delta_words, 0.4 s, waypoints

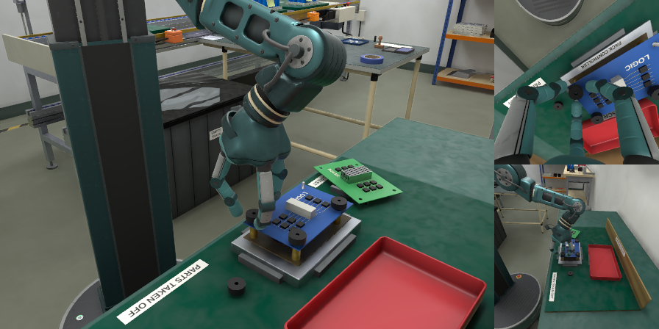R 12 342 518, 0 100 0, 97 -1 -24, 36, tips 0 -26 153, 22 13 153, -23 13 152. Base. Camera 428, 0 46 89, 100 0 0

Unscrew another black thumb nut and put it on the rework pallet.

R left 1 up 1 near 1 cw 50 open 1t500500500i500501500m500500501 B500500500
